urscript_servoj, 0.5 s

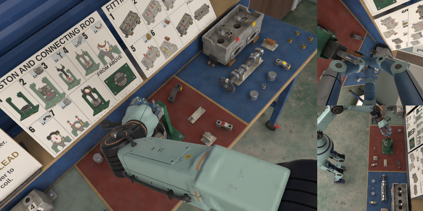R joints -15 28 87 -70 53 135, 651 -13 250, 54 -61 -59, -2 -70 71, 0, tips 0 -9 146, 4 2 144, -8 4 144. Torso joints 274. Base. Camera 269 166 863, 49 -27 -83, -69 -71 -17
servoj([-0.2618, 0.4832, 1.5189, -1.2144, 0.9176, 2.3581])
rq_move(255)
set_thumb([0.000, -0.009, 0.146])
set_index([0.004, 0.002, 0.144])
set_middle([-0.008, 0.004, 0.144])
set_torso([0.274])
set_base([0.000, 0.000, 0.0000])

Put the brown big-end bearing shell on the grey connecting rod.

servoj([-0.2646, 0.4794, 1.5220, -1.2122, 0.9202, 2.3570])
rq_move(248)
set_thumb([0.000, -0.012, 0.146])
set_index([0.007, 0.004, 0.145])
set_middle([-0.011, 0.005, 0.144])
